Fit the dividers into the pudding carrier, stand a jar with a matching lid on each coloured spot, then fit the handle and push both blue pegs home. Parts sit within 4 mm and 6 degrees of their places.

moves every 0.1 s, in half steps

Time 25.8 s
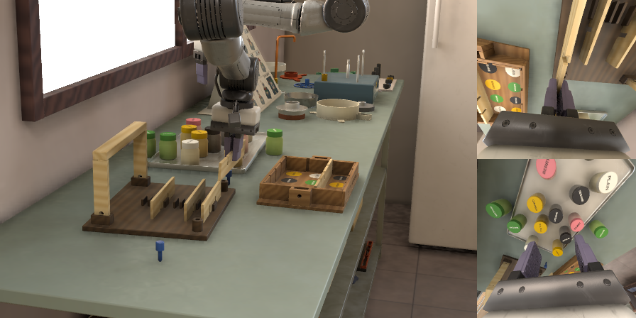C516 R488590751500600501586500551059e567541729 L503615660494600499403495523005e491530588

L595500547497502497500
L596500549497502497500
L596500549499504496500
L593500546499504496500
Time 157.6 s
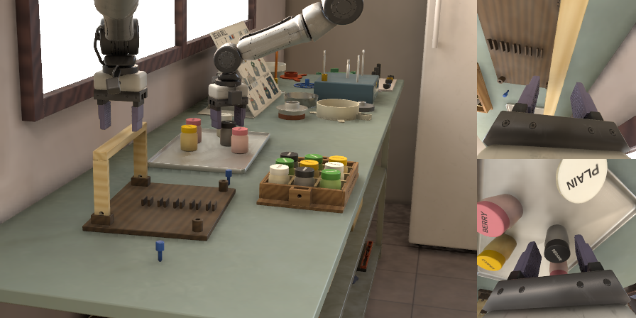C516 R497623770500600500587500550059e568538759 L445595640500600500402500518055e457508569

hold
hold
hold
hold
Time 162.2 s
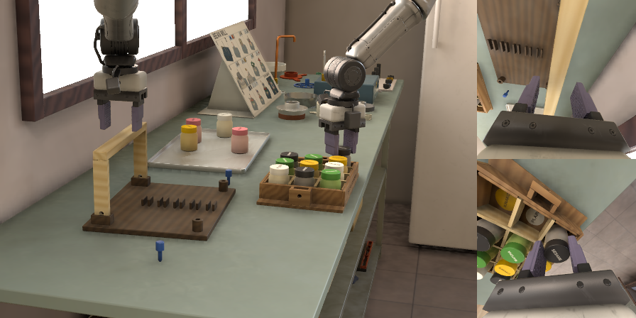C516 R563620693500600500587500550040e614515719 L445595640500600500402500518055e457509569

R500514500
hold
R500502500
hold
hold
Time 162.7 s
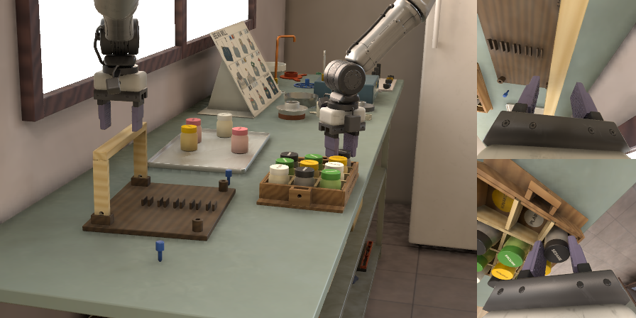C516 R563622693500600500587500550040e613516718 L445595640500600500402500518055e457509569

R500500500502500499510
hold
hold
R500498500
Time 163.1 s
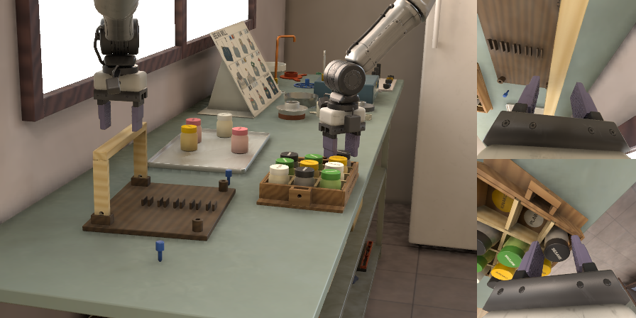C516 R563622693501600500587499550050e613516718 L445595640500600500402500518055e457509569

R500498500
R500490500
R499480502500500500509
R492468510
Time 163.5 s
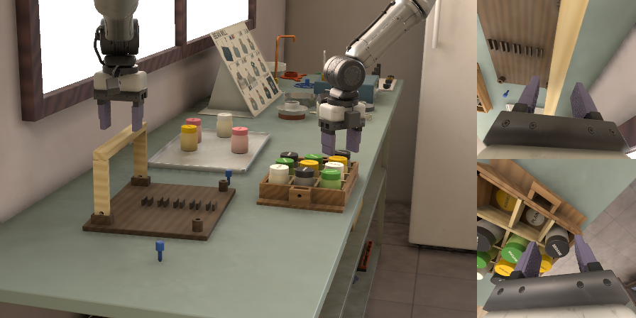C516 R563619693501600500587499550059e614515718 L445595640500600500402500518055e457508569

R486462524e515490527
R469472547
R454488570
R443498581
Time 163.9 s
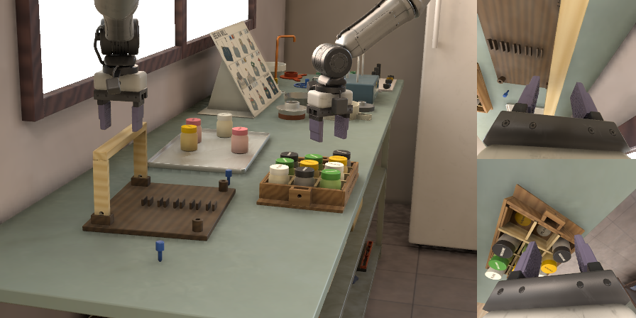C516 R555614705501600500587499550059e615515725 L445595640500600500402500518055e457508569

R440498586
R439498591e473528563
R439498591
R439498591
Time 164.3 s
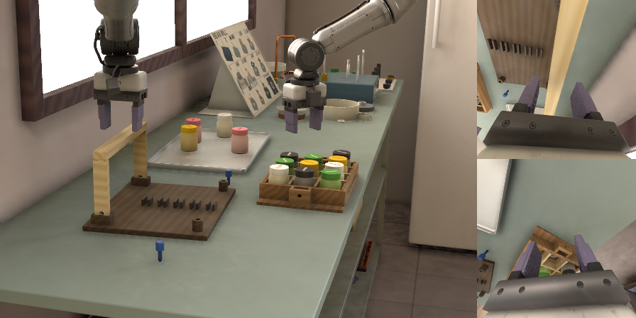C516 R542613724501600500587499550059e609521738 L445595640500600500402500518055e457508569

R441496588
R441496590
R441498590
R441498588e456518559
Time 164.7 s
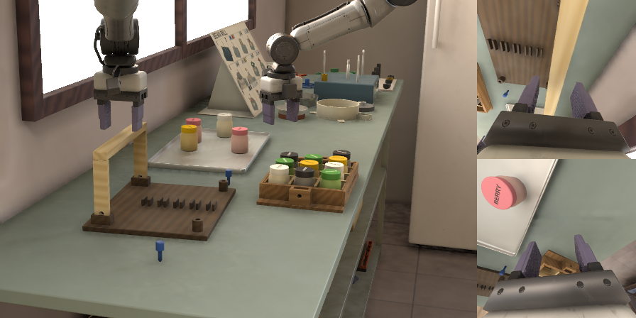C516 R529613743501600500587499550059e601526749 L445595640500600500402500518055e457508569

R439498591
R439498591
R441498588
R441496588
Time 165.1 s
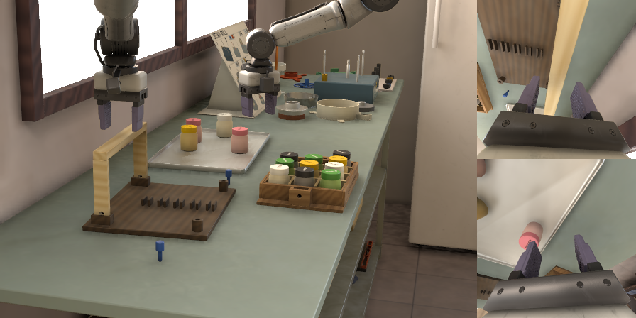C516 R515612762501600500587499550059e590530760 L445595640500600500402500518055e457508569

R441496590
R441496590
R441496588
R442498586
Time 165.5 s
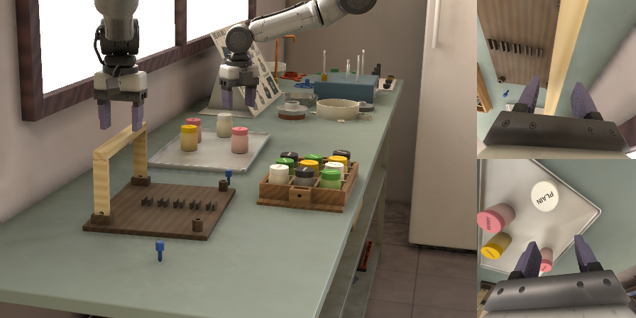C516 R503611781501600500587499550059e578532769 L445595640500600500402500518055e457508569

R447500580
R457504563
R470512543
R485520523
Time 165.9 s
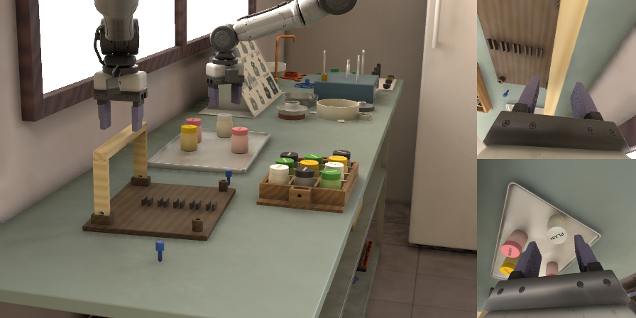C516 R494613794501600500587499550059e566532775 L445595640500600500402500518055e457508569

R496520507501498502500
R500514500
R501506498500500500500
hold
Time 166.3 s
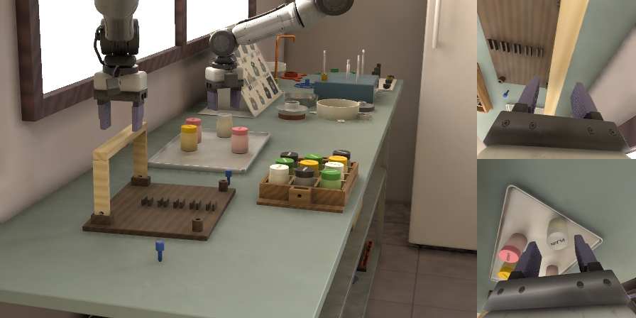C516 R494616794500600500587500550059e564533774 L445595640500600500402500518055e457508569

hold
hold
R500506500
R500514500
R500524500
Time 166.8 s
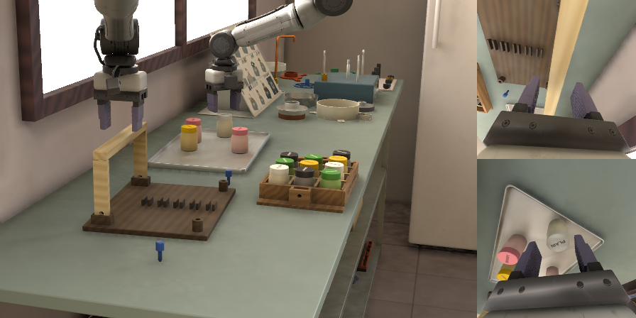C516 R494618794500600500587500550059e564533774 L445595640500600500402500518055e457508569

R500532500
R500528500
R500518500
R501508502
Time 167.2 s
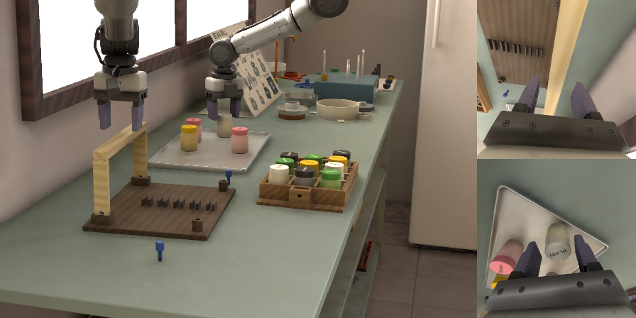C516 R494623794500600500587500550059e561534773 L445595640500600500402500518055e457508569

hold
R500500500
R502500499500500500475
hold
R500500500
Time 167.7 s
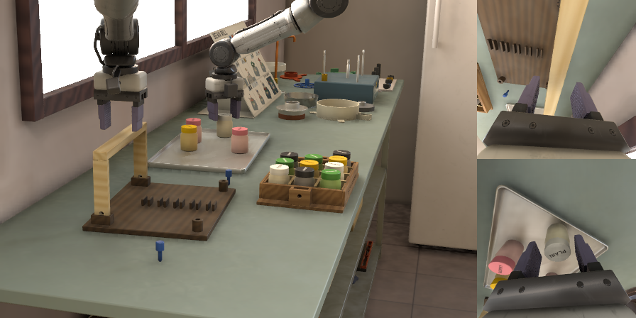C516 R494623794500600500587500550059e561534773 L445595640500600500402500518055e457508569

hold
hold
hold
hold
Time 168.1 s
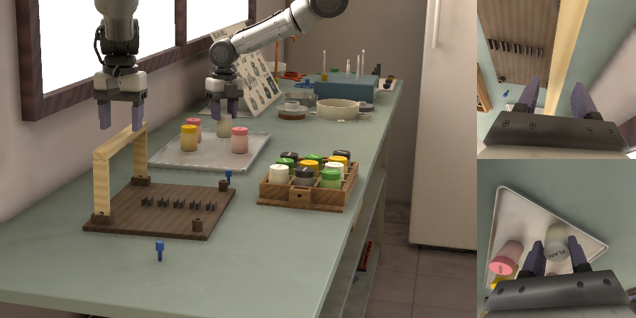C516 R494623794500600500587500550040e561534773 L445595640500600500402500518055e457508569

hold
R500498500
R500490500
R501480498500500500490
R506466490e527492509
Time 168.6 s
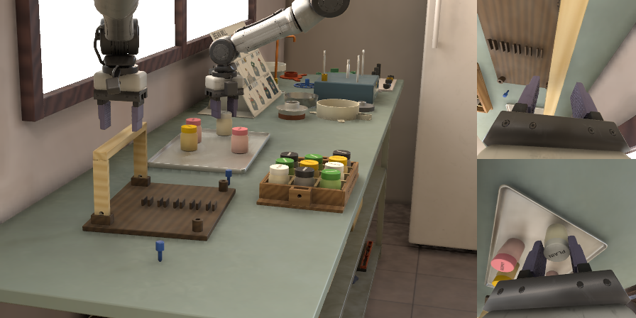C516 R494621793500600500587500550040e562534773 L445595640500600500402500518055e457508569

R512458476e539490506
R528468451
R541484427
R549492413
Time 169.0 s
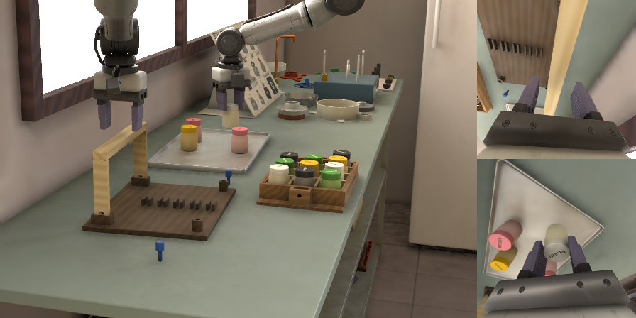C516 R500614784500600500587500550040e572532771 L445595640500600500402500518055e457508569

R552492408
R552492408
R552492406
R552492406
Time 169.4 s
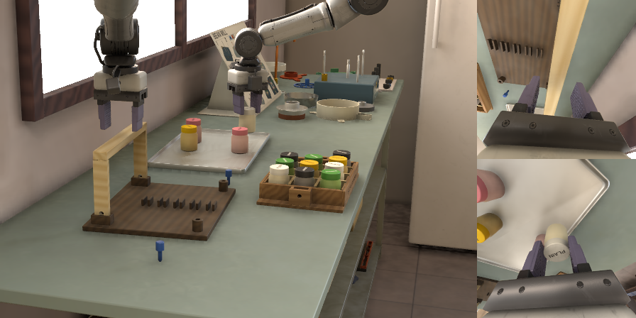C516 R511612764500600500587500550040e585531762 L445595640500600500402500518055e457508569

R552492406
R554492405e548486454
R554492405e546484455
R552492406e544484449
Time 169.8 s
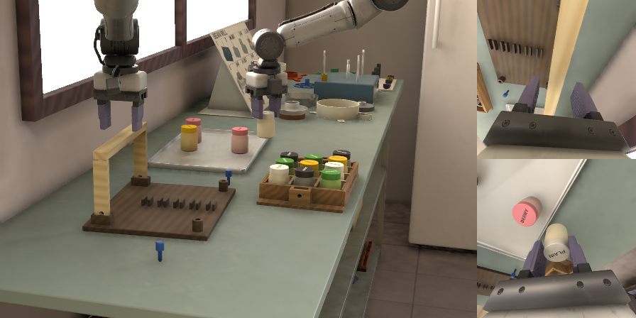C516 R523611744500600500587500550040e596529752 L445595640500600500402500518055e457508569

R552492406e541484446
R552492406e540480446
R552492406e537478445
R554492405e537476443
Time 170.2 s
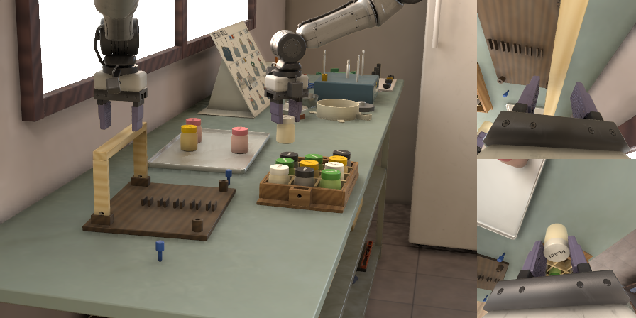C516 R534609724500600500587500550040e604524740 L445595640500600500402500518055e457508569

R554492405e535474443
R551490410e531474444
R546492415e525474448
R539498430e518480458
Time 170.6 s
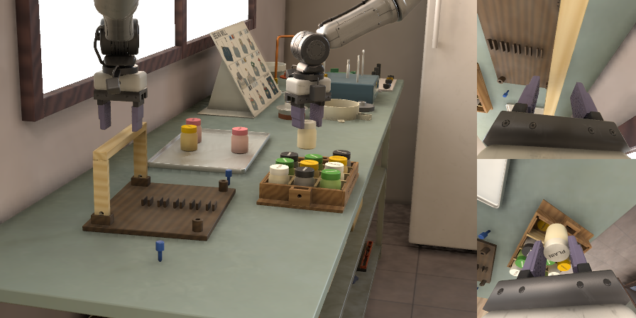C516 R545607704500600500587500550040e611519728 L445595640500600500402500518055e457508569

R530506449
R516516473
R505518488
R499512498
